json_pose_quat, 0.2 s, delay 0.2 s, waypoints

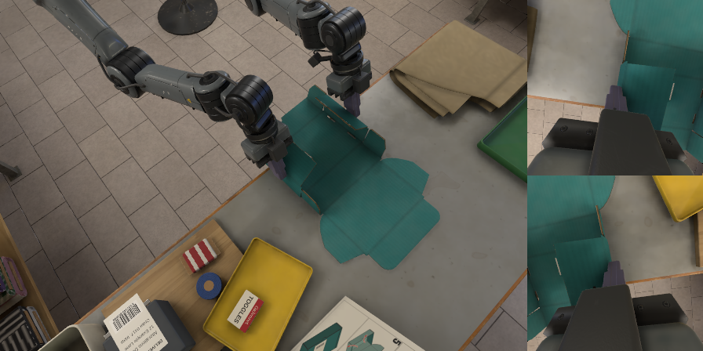R 700 -91 70, 37 0 -93, 0 -100 0, 0. L 699 156 70, 38 0 -93, 0 -100 0, 0. Base. Camera 929 -282 722, -35 22 -91, 65 76 -6
{"right": {"position": [0.700, -0.091, 0.070], "rotation": [0.000, -0.982, 0.002, -0.191], "gripper": 0.000}, "left": {"position": [0.699, 0.156, 0.070], "rotation": [0.002, -0.981, 0.001, -0.192], "gripper": 0.000}, "base": [0.000, 0.000, 0.000]}

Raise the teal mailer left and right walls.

{"right": {"position": [0.702, -0.155, 0.114], "rotation": [0.001, -0.982, 0.002, -0.191]}, "left": {"position": [0.700, 0.219, 0.115], "rotation": [0.000, -0.982, 0.003, -0.191], "gripper": 0.001}}
